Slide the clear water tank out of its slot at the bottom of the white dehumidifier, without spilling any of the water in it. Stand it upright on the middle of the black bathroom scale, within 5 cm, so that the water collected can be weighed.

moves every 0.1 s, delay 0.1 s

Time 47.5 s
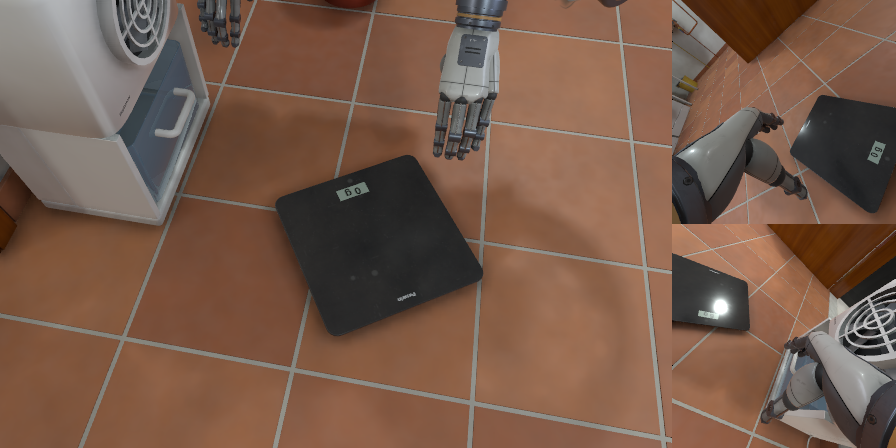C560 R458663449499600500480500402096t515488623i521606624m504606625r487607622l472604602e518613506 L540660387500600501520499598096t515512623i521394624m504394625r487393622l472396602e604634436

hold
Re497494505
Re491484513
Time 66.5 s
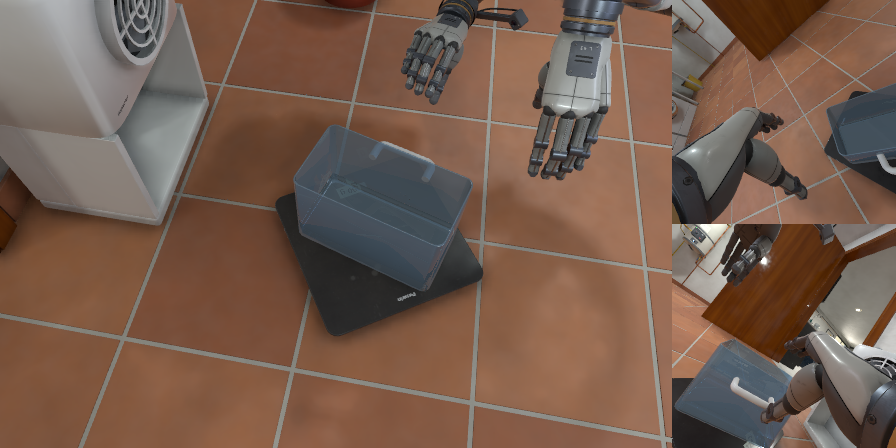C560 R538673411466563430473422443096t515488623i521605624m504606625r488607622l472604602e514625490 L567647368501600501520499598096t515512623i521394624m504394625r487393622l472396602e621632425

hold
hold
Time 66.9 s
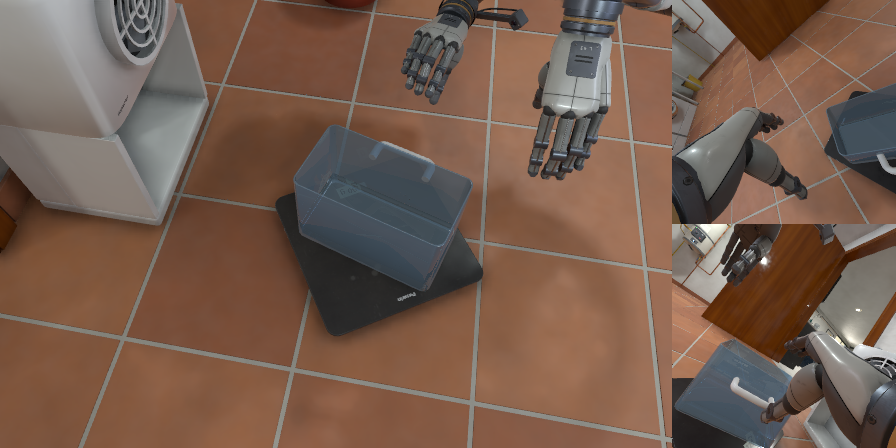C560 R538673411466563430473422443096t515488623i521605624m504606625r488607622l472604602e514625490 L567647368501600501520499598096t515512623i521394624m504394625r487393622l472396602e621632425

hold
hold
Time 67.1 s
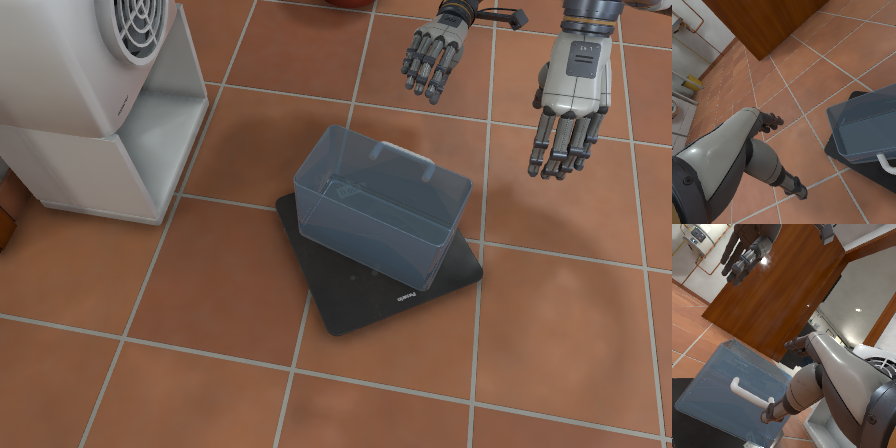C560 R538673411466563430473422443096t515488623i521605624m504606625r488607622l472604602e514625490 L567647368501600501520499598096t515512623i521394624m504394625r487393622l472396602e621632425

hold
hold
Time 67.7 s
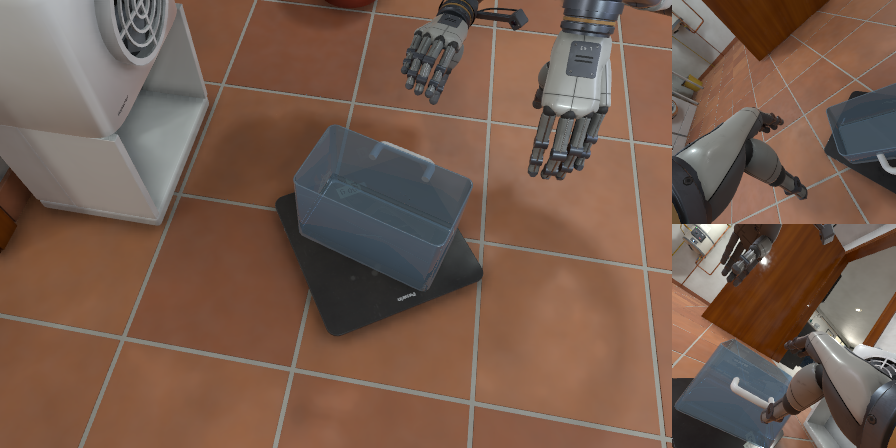C560 R538673411466563430473422443096t515488623i521605624m504606625r488607622l472604602e514625490 L567647368501600501520499598096t515512623i521394624m504394625r487393622l472396602e621632425

hold
hold
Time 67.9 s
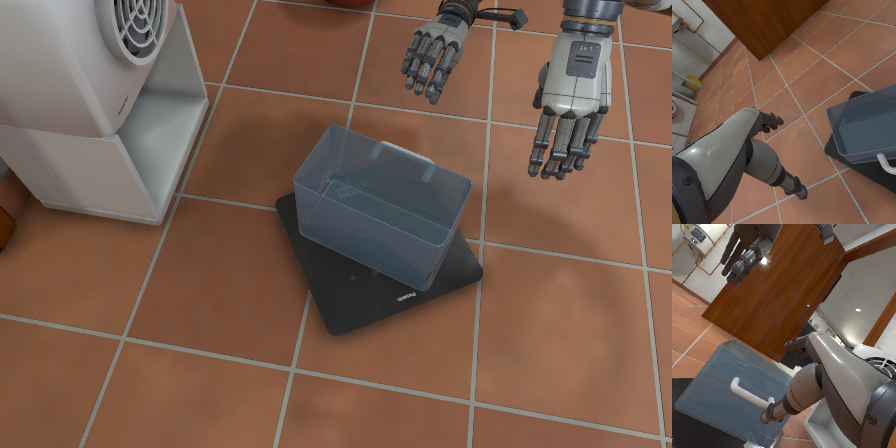C560 R538673411466563430473422443096t515488623i521605624m504606625r488607622l472604602e514625490 L567647368501600501520499598096t515512623i521394624m504394625r487393622l472396602e621632425

hold
hold
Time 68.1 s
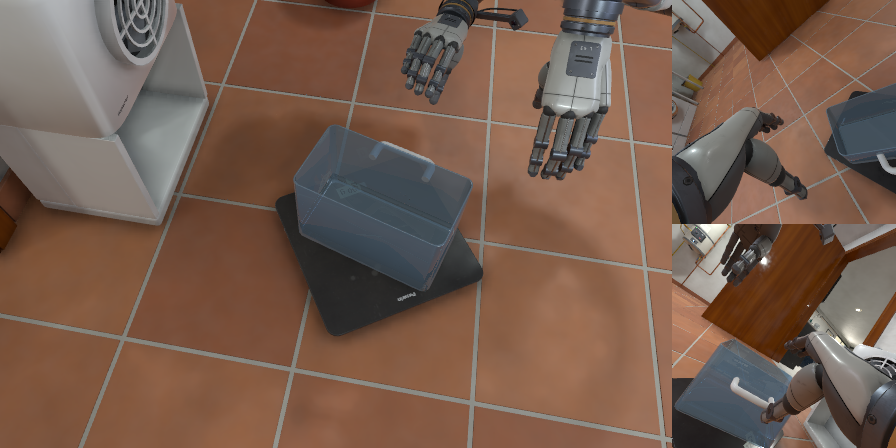C560 R538673411466563430473422443096t515488623i521605624m504606625r488607622l472604602e514625490 L567647368501600501520499598096t515512623i521394624m504394625r487393622l472396602e621632425

hold
hold
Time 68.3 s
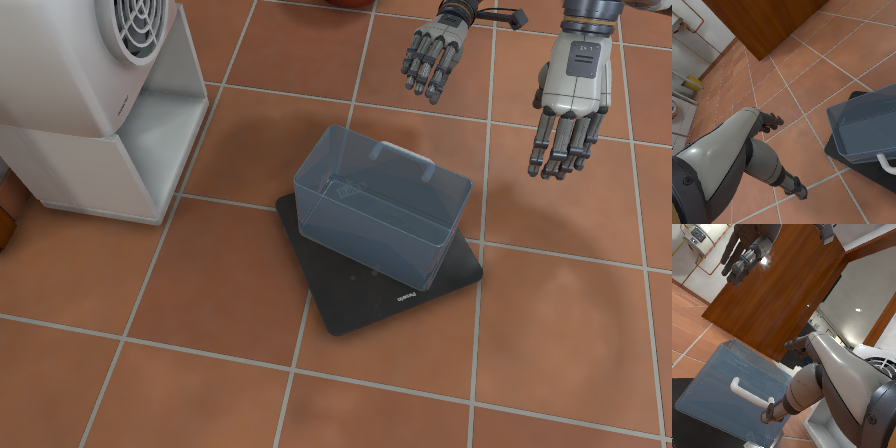C560 R538673411466563430473422443096t515488623i521605624m504606625r488607622l472604602e514625490 L567647368501600501520499598096t515512623i521394624m504394625r487393622l472396602e621632425

hold
hold
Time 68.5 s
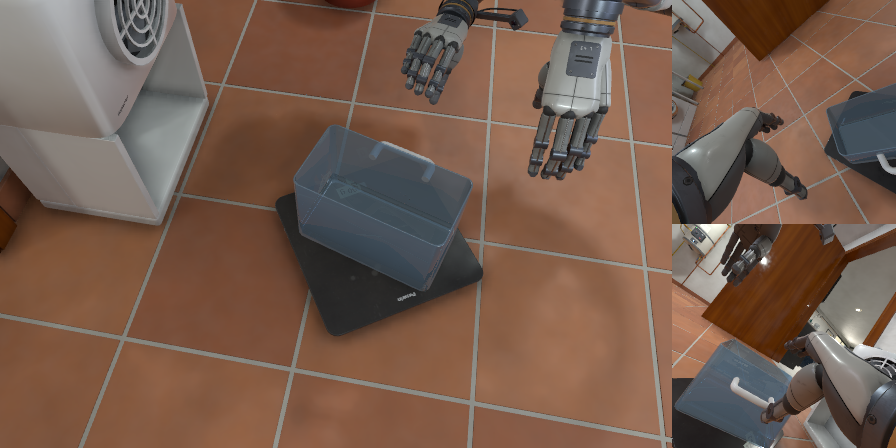C560 R538673411466563430473422443096t515488623i521605624m504606625r488607622l472604602e514625490 L567647368501600501520499598096t515512623i521394624m504394625r487393622l472396602e621632425

hold
hold
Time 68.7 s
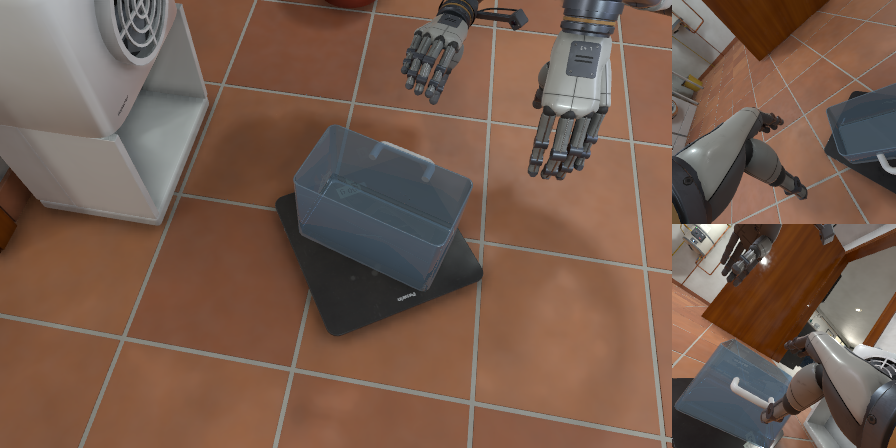C560 R538673411466563430473422443096t515488623i521605624m504606625r488607622l472604602e514625490 L567647368501600501520499598096t515512623i521394624m504394625r487393622l472396602e621632425

hold
hold
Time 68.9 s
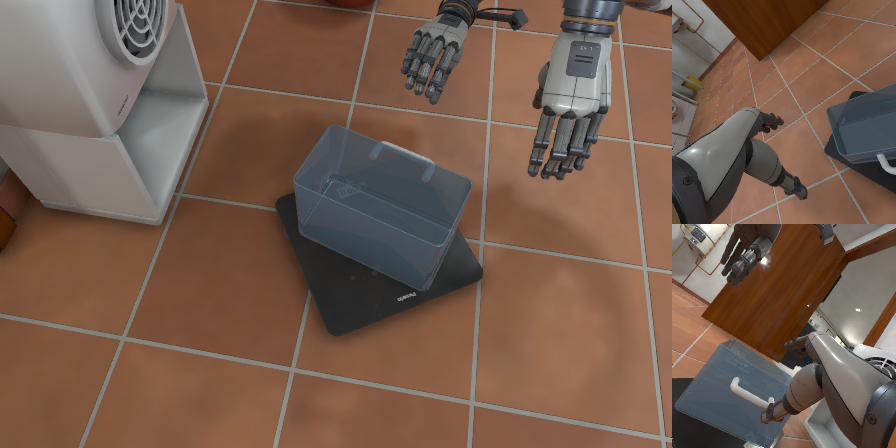C560 R538673411466563430473422443096t515488623i521605624m504606625r488607622l472604602e514625490 L567647368501600501520499598096t515512623i521394624m504394625r487393622l472396602e621632425

hold
hold
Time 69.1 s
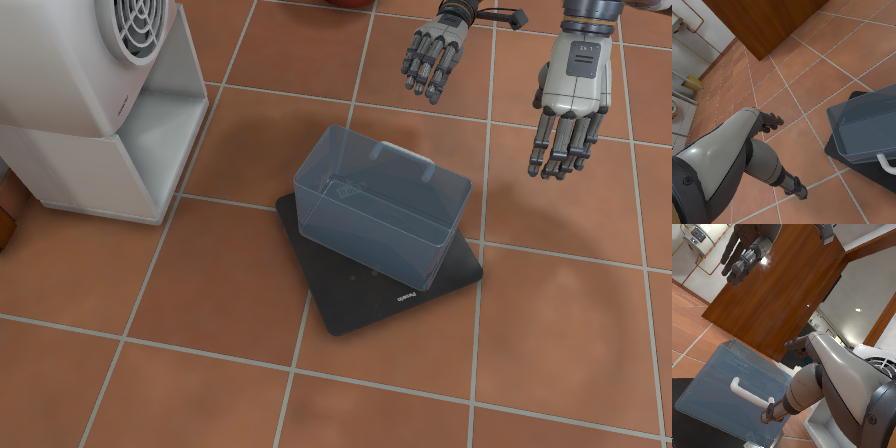C560 R538673411466563430473422443096t515488623i521605624m504606625r488607622l472604602e514625490 L567647368501600501520499598096t515512623i521394624m504394625r487393622l472396602e621632425

hold
hold
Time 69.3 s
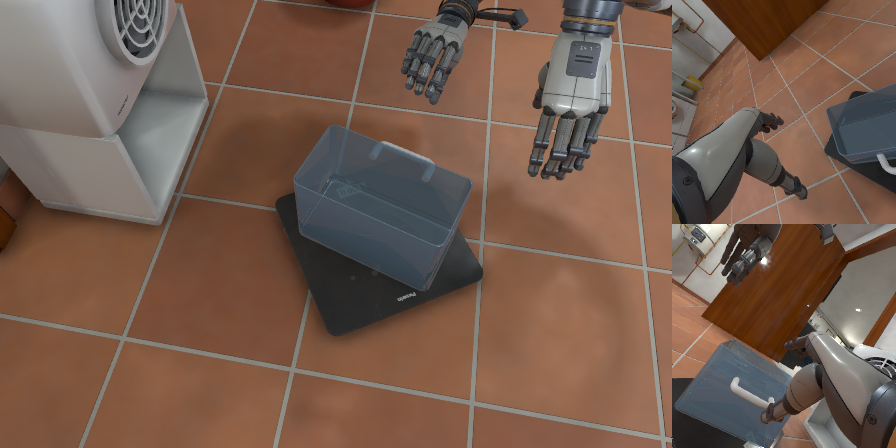C560 R538673411466563430473422443096t515488623i521605624m504606625r488607622l472604602e514625490 L567647368501600501520499598096t515512623i521394624m504394625r487393622l472396602e621632425

hold
hold
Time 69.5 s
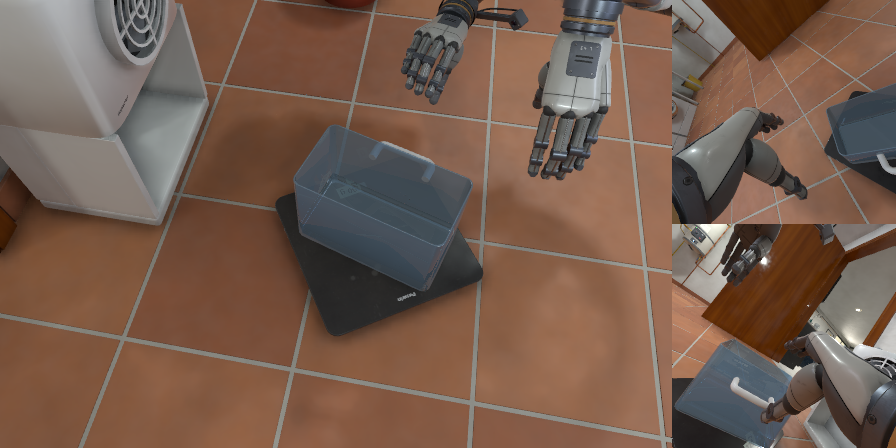C560 R538673411466563430473422443096t515488623i521605624m504606625r488607622l472604602e514625490 L567647368501600501520499598096t515512623i521394624m504394625r487393622l472396602e621632425

done
